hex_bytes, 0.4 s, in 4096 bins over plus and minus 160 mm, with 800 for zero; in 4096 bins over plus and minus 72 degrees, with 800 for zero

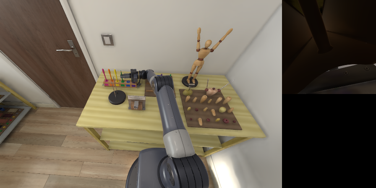R -152 554 650, -99 -1 -11, 11 0 -99, 6. Base. Head 4 50. Camera 662, 0 77 64, 100 0 0

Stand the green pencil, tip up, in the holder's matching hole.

8017FF7FC800800800D39800800800800800
